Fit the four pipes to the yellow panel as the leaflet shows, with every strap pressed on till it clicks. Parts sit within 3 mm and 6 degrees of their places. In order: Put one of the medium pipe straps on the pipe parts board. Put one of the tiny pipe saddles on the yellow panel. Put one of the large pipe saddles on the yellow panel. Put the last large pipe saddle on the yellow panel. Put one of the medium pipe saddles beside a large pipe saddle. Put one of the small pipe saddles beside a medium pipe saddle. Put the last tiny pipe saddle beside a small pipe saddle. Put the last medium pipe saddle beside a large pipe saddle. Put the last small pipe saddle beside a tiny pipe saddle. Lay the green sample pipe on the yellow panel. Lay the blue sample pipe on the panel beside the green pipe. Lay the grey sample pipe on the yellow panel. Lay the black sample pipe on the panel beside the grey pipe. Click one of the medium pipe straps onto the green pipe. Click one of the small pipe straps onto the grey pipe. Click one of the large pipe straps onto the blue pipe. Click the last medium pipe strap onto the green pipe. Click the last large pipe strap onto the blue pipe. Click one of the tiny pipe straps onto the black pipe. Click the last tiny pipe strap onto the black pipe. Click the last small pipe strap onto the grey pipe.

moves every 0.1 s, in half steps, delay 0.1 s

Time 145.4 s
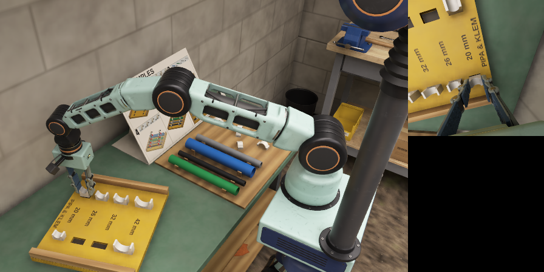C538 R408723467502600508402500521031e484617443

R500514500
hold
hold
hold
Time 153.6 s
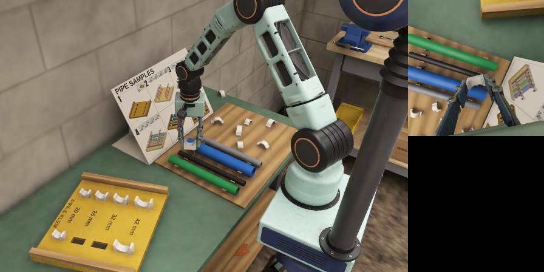C538 R488710512500600500400500503043e531574473

R438500410500506502500
R439500408498504500500
R437500408498504500500
R438500410500506500500
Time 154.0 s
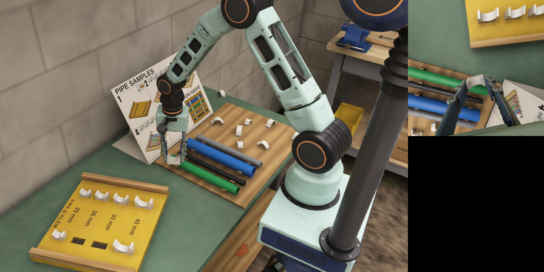C538 R475711492500600500400500507043e523572462

R441500409500506500500
R440500411498504502500
R438500410498504502500e472508461
R438500410500506500500e471510458
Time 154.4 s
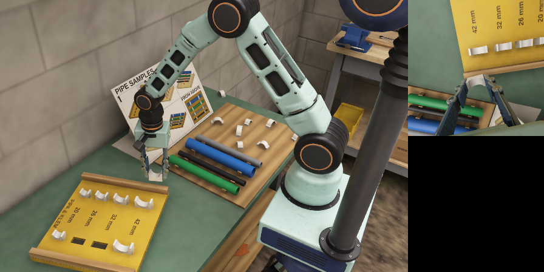C538 R462711472500600500401500511043e515573451

R439500408500506500500
R439500408500504502500
R439504408500504502500
R440506411500506502500
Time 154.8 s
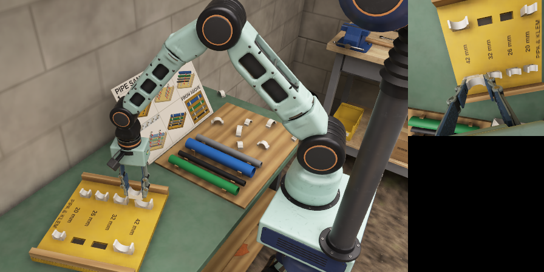C538 R449711451500600499401500514043e508576441

R438510410498506502500
R438514410498504502500
R444520415500504500500
R450526424500504500500
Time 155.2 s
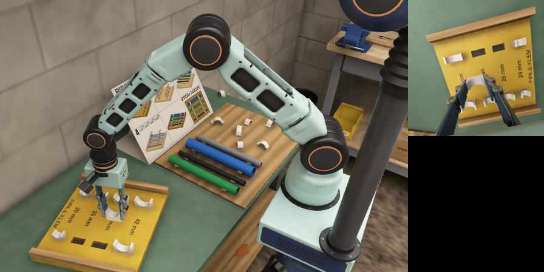C538 R437713432500600499402500519043e500582431

R464534447500504502500
R479536470
R490524486
hold
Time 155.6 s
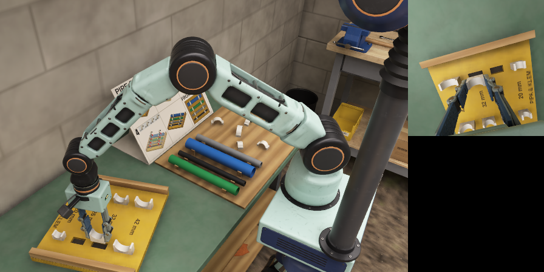C538 R429720419500600499402501521043e494591423

hold
hold
hold
hold
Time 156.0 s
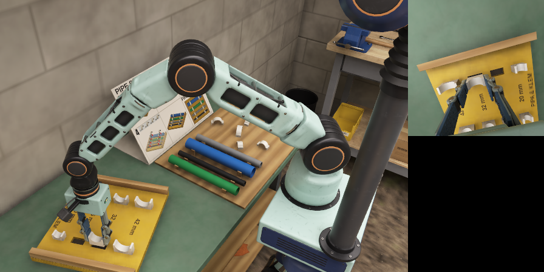C538 R429721419500600499402500521043e494591423

R500506500
R500512502
R500512502
R500506500
R500506500
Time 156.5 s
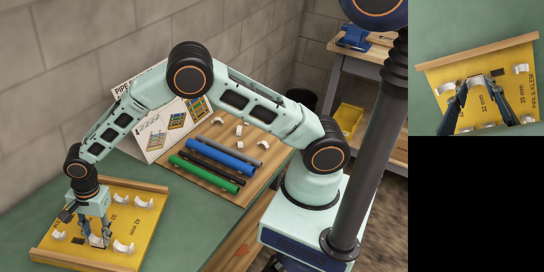C538 R428722419500600499402500521043e493592423

R500508500
R500512500
R500514500
hold
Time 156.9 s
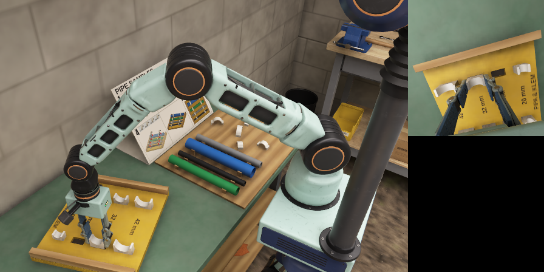C538 R429724419500600499402500521043e492593423

hold
hold
R500502500500500500514
R500502500500500500508
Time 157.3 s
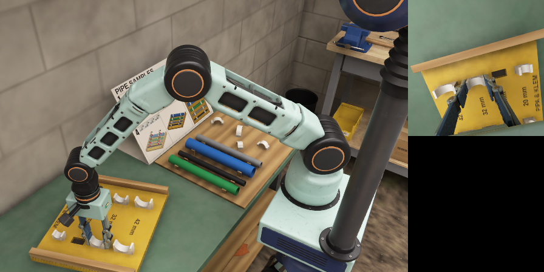C538 R429725419500600499402500521043e492594423

hold
hold
R500486500
R500464500
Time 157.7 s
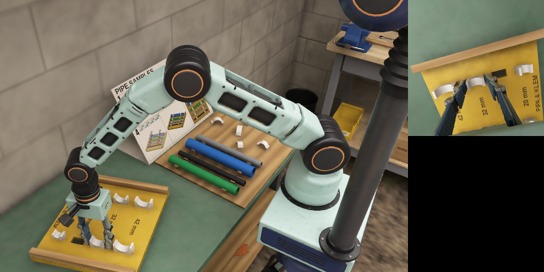C538 R429725419500600499402500521051e492594423

R516452513
R545456536
R567470558500500502500e544444542
R580482567498500502500e546446551
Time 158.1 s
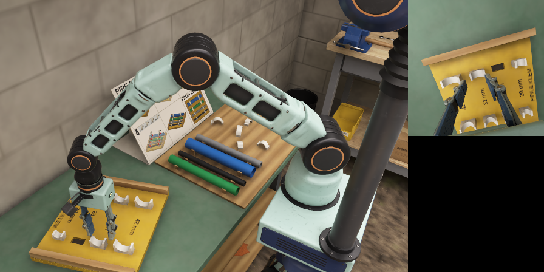C538 R433717423500600499402500521051e497586425

R585490571498500500483
R585494570498500500500
R587498572498500500500
R585498571498500500500
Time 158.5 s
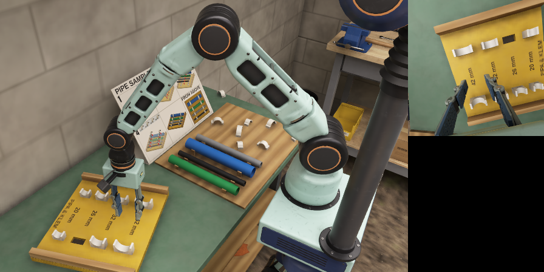C538 R451714438498600498402498521043e507575435

R585500571498500500500
R587500572498500502500
R587500572
R587500572498500500500
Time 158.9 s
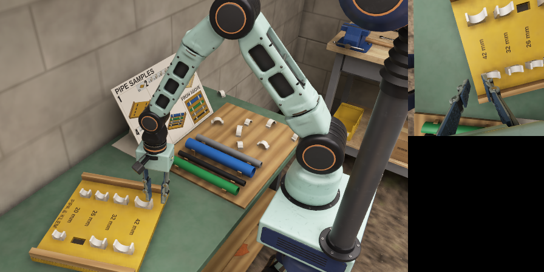C538 R469714454496600496402497521034e517569446

R587500572498500500500
R587500572
R585500571498500500500
R587500572498500502500
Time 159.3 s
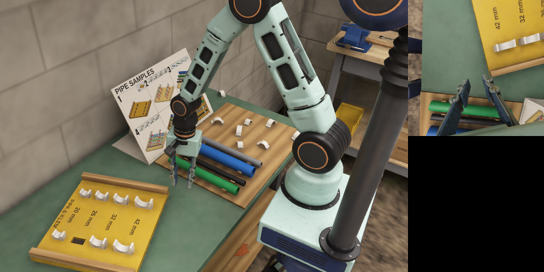C538 R488714470495600495402496521034e528566457

R587500572e565496548
R587500572
R583500569498500500500
R587500572498500502500
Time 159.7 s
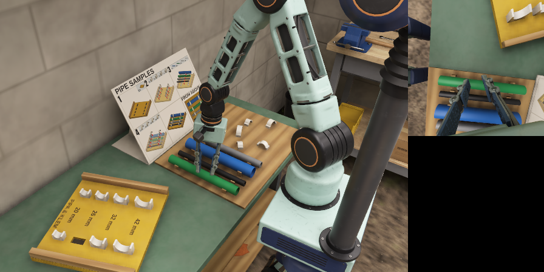C538 R506714486494600494402495521034e542565467

R587500572
R587500572498500500500
R587502572498500500500
R587502574500500502500
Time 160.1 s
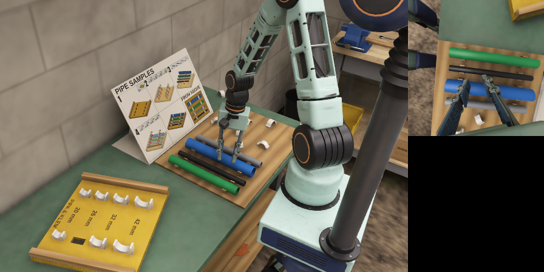C538 R524714502492599492402494521034e555566475

R587500572500500502500
R587500570498500500500
R587500572498500500500e556522528
R585500571
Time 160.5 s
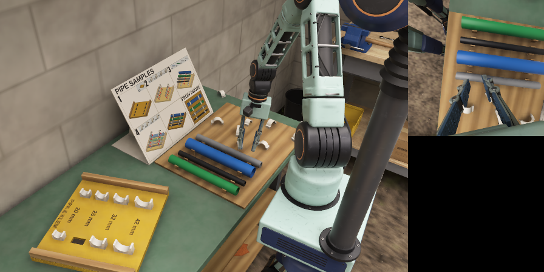C538 R543714518491599490402493520034e568570482

R587500572500500502500
R585500570
R585502571500500502500
R583502571498500502500
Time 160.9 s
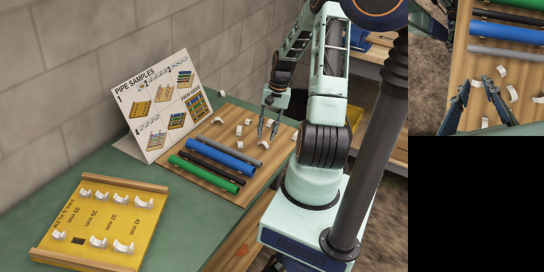C538 R562714534489599489402492520034e580576488

R585502570
R587500572500500500500
R587502572500500500500
R585504573500500500500e544562530
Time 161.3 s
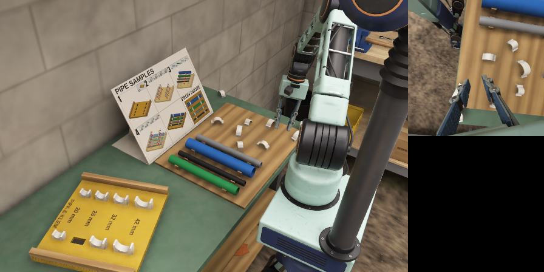C538 R580714550488598487403491520034e589585494

R581506569500500502500
R578506564500500502500
R567508556500500500500
R551512545
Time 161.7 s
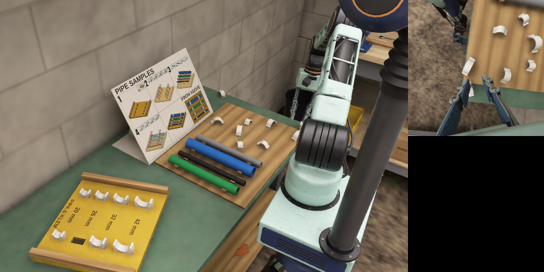C538 R598715565486598486403489520034e597600501

R532512528
hold
R502502502
hold
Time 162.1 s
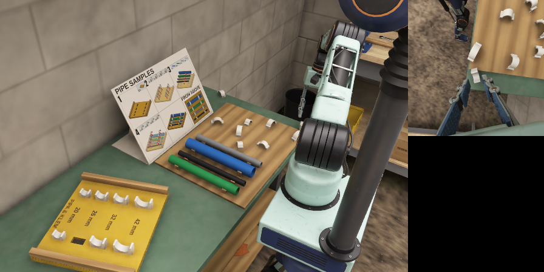C538 R606717572486598486403489520034e600610504

R500500500500500500500
hold
hold
R496514497
R495530495
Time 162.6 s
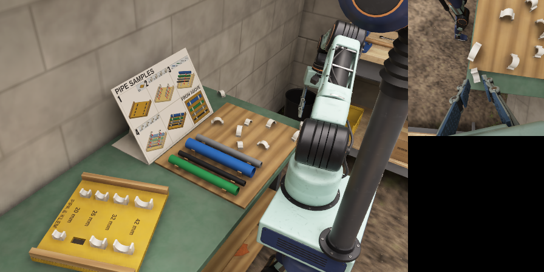C538 R606717572486598486403489520034e600610504

R493540491
R493538491
R495530493
R497520495
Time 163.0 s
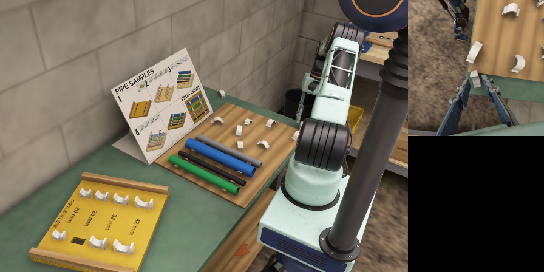C538 R604724570486598486403489521034e600612505

R498510498
hold
hold
R500500500500500500476
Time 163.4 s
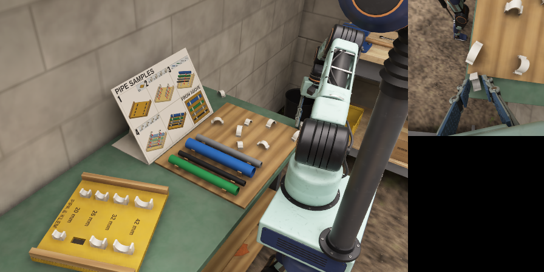C538 R604727570486598486403489521034e600613506

hold
hold
hold
hold
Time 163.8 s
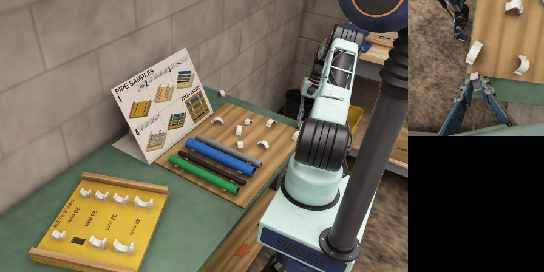C538 R604727570486598486403489521020e600613506

hold
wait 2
R498476498
R491454494500498500500
R469440482502492500500
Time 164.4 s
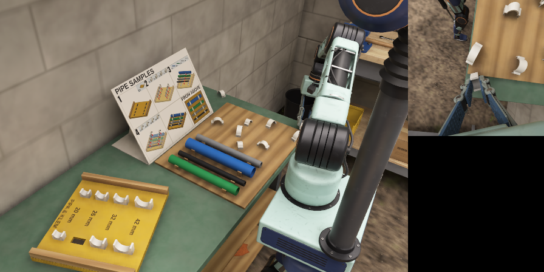C538 R604724569486598486403489520019e600611505

R441446465502488500500
R421456454500484498500
R410468446500480498500
R406480445502480498500e464440472
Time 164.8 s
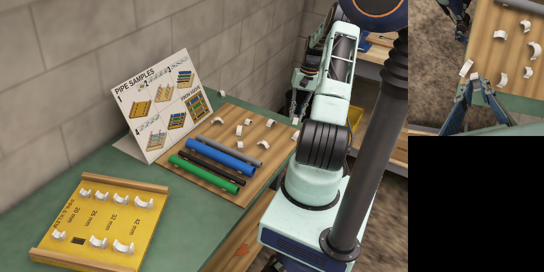C538 R590713561489598487401490510019e594595499

R406486443502480500500
R407492441502480500500
R407496441502480500500
R407496441502478498500
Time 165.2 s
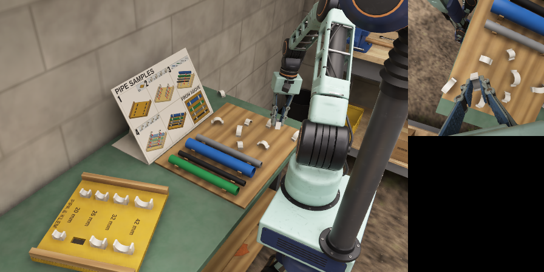C538 R570711548492599488401491494019e585583493

R408498444502480498500
R407500441502480500500
R407500439502480500500
R407498439502480500500
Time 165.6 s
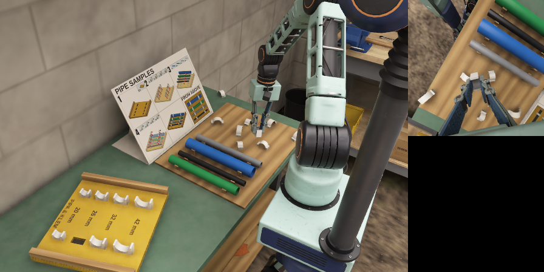C538 R549710535494599489403492479019e575576488

R407500437502478500500
R407500437504478501500e458484483
R407500437504480501500
R409498438502480502500
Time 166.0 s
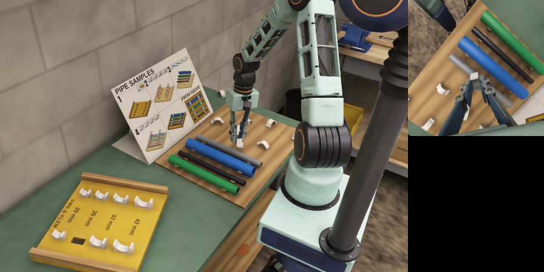C538 R529710521496600492407494463019e564571483

R408500435502478502500
R408500433504480501500
R410500436504480501500
R410500434504480503500
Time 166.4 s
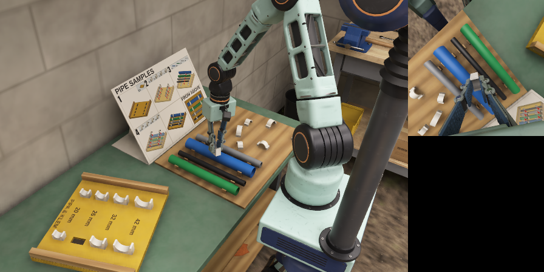C538 R510710506497600494414494449019e553569479

R412500434504480503500
R410500432502480502500
R412500434502480500500
R412500432504478503500
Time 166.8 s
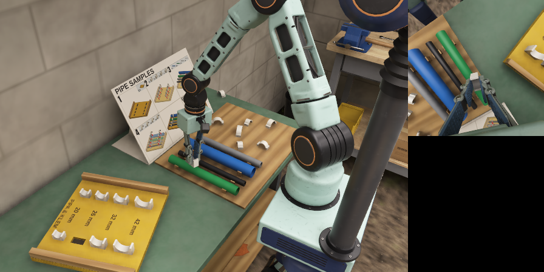C538 R490710491497600495423495436019e541569473

R412500432504478503500e451510477
R414500432504480503500e453512478
R415500430504480503500e449514475
R413500430504480503500
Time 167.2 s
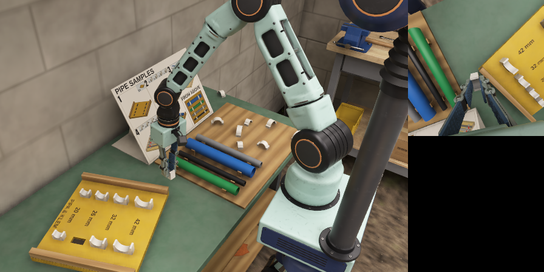C538 R472710476497600498434496425019e529571467

R413498428504480503500
R413500428501480504500
R415500429501478504500
R415502427503478505500
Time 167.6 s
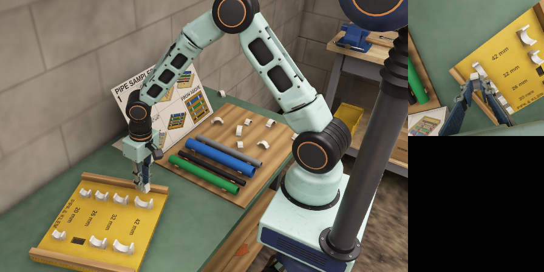C538 R453710460495600499447497415019e518575461

R414502424504480503500
R416502425504480503500
R417506427503480505500
R418510425501480504500
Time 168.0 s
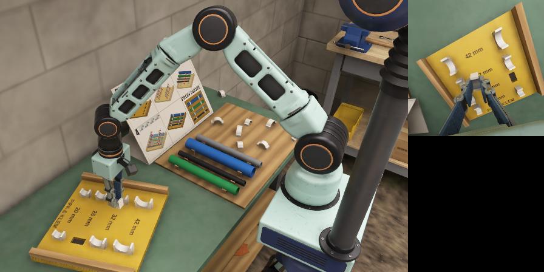C538 R435711443494600501461498408019e506582453

R420514425501480504500e452548469
R423520430501480504500e453554468
R434526438503484505500e459552467
R451534455501488504500e466548474
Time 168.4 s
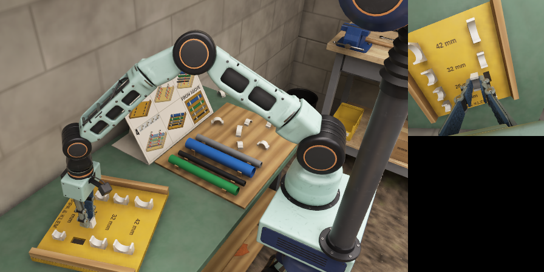C538 R418714427492600501475499403019e495593445

R470536473501492504500e476536484
R486524489e491518494
Re498504498
hold
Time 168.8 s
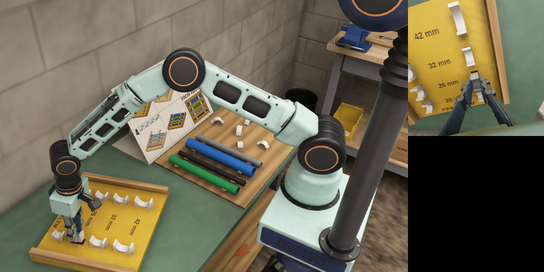C538 R413720422490599502479500402019e490601441

hold
R500506500
R500512500
R500512500
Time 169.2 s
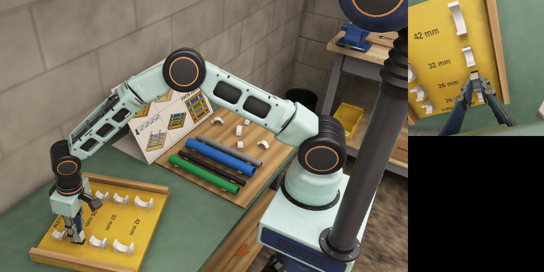C538 R413721422490599502479499402019e490601441

R500508500
R502506500
R502508500
R500510500
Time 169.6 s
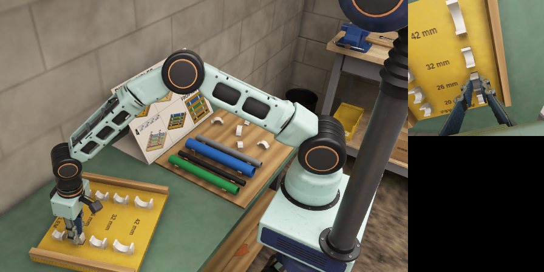C538 R413723422490599502479499402019e489602440

R500512500
R500510500
hold
hold
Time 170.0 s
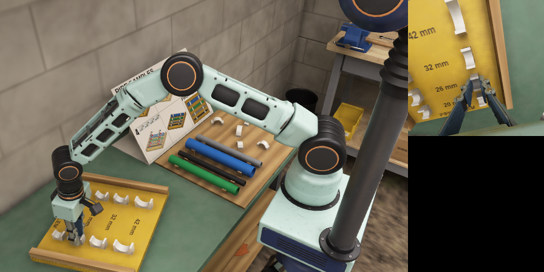C538 R413725422490599502479499402019e489604440

R500502500500500500515
R500502500500500500508
hold
hold
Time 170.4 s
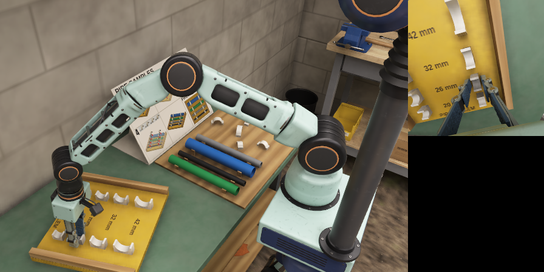C538 R413725422490599502479500402028e488604440

R500486502
R500464502
R518452513500502500500
R550460537498506498500
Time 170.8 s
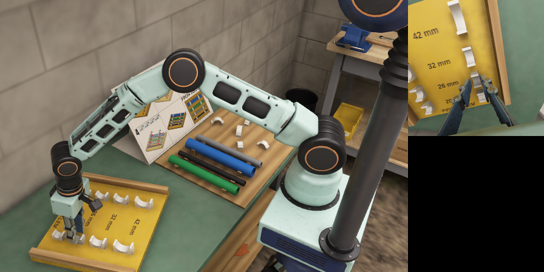C538 R413720422490599502479499402028e490602441

R573474559498510498500
R585486570498512498500
R590492568499512496514
R588494566499510496500
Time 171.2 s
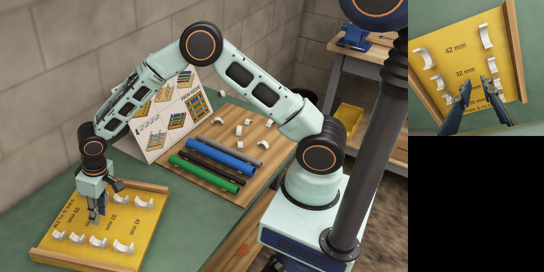C538 R429715435491600502472499404028e499589447

R590496568499512496500
R589498570499512496500e548466539
R589500570499512496500e548472539
R589500570499512496500e549474535
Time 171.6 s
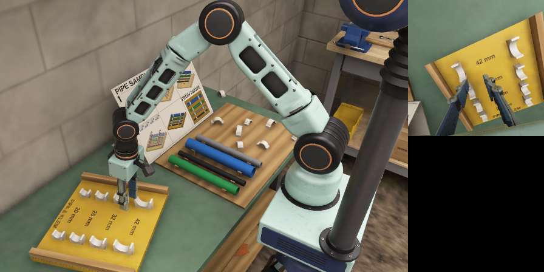C538 R448714451493600501464499407042e510579455

R592500569499512494500
R590500568499510496500
R588500568499510496500
R591500571499512496500
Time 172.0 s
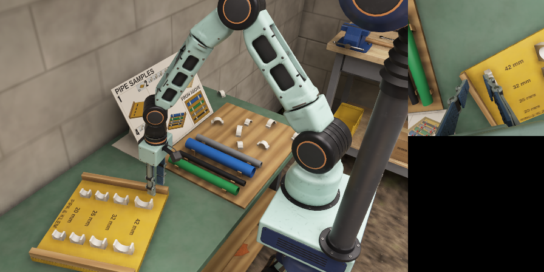C538 R468714466495600501456499410042e521574462

R590502568499512496500
R588504568499512496500
R586506566499510496500
R584506565499510496500
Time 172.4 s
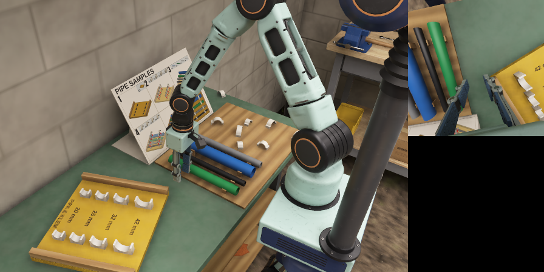C538 R487715481497600500448499414042e532570468

R572508555498510498500
R554512540500508498500e528504525
R534512526e515506517
R514506513500502498500
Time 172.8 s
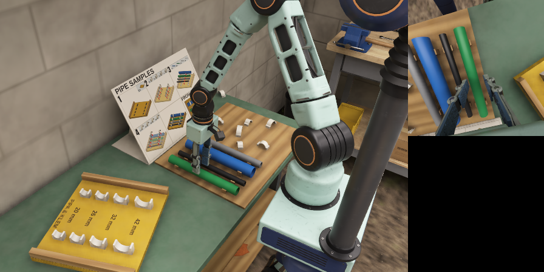C538 R501717492499600500443499418042e541570475

R502500502
hold
hold
hold
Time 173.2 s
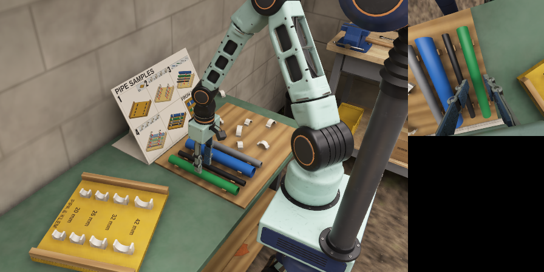C538 R501717493499600499443499418042e542571476

R500514500
R500530500
R500536500
R500534500
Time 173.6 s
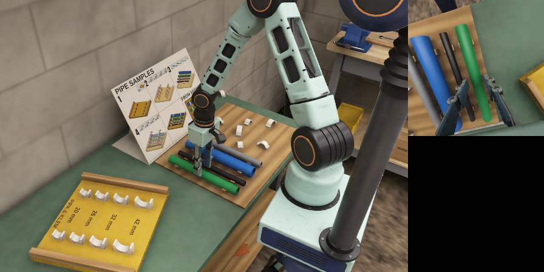C538 R501721493500600499443499418042e539573477

R500528500
R500520498
R500510500
hold
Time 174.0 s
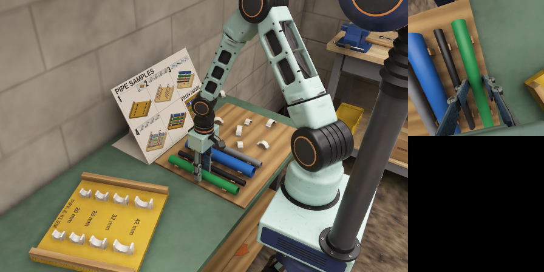C538 R501727493499600499443499418042e535577479

hold
R500500500500500500480
hold
hold
hold
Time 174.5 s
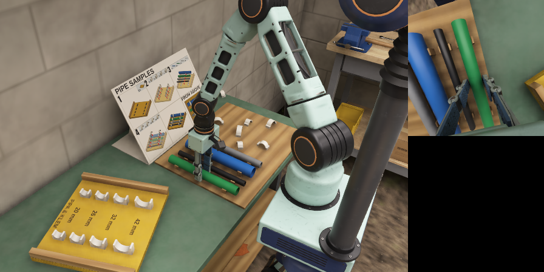C538 R501727493499600500443499418034e535577479

hold
hold
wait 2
R500476500
R496452497
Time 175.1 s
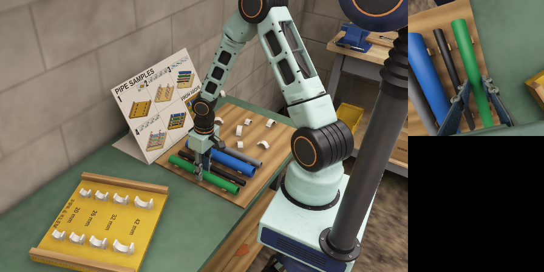C538 R501727493499600499443499418030e535577479

R475444479500512500500
R450450463500524500500
R430466449500532500500
R423480442500536500500
